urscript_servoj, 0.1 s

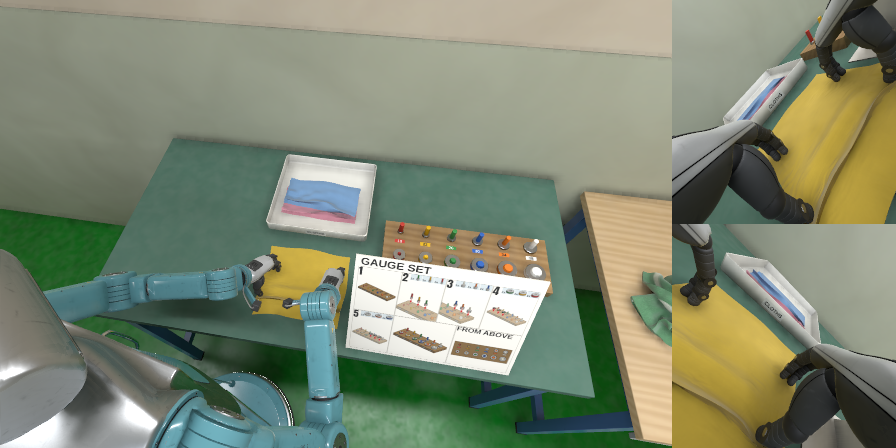R joints 10 27 -14 116 13 -76 21, 465 -264 855, 3 -5 -100, 100 3 3, 69, tips 15 3 124, 21 87 126, 4 87 125. L joints 41 1 -68 94 0 -87 63, 438 -74 855, 2 -2 -100, -99 13 -2, 71, tips 15 -1 124, 21 -87 125, 4 -87 125. Torso joints 340. Base. Camera 130 -413 1834, 48 19 -86, 34 -94 -2
servoj([0.1807, 0.4797, -0.2378, 2.0250, 0.2354, -1.3286, 0.3645]) # right
rq_move(72) # right
set_thumb([0.015, 0.003, 0.124]) # right
set_index([0.021, 0.087, 0.126]) # right
set_middle([0.004, 0.087, 0.125]) # right
servoj([0.7207, 0.0151, -1.1941, 1.6388, 0.0002, -1.5185, 1.0986]) # left
rq_move(66) # left
set_thumb([0.015, -0.001, 0.124]) # left
set_index([0.021, -0.087, 0.125]) # left
set_middle([0.004, -0.087, 0.125]) # left
set_torso([0.340])
set_base([0.000, 0.000, 0.0000])

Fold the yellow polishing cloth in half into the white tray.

servoj([0.1649, 0.4826, -0.2343, 2.0346, 0.2317, -1.3222, 0.3677]) # right
rq_move(49) # right
set_thumb([0.015, -0.003, 0.124]) # right
set_index([0.021, 0.090, 0.126]) # right
set_middle([0.004, 0.089, 0.125]) # right
servoj([0.7137, 0.0179, -1.2006, 1.6462, -0.0086, -1.5211, 1.1047]) # left
rq_move(46) # left
set_thumb([0.016, 0.004, 0.124]) # left
set_index([0.021, -0.090, 0.125]) # left
set_middle([0.004, -0.090, 0.125]) # left
set_base([0.000, 0.000, -0.0001])
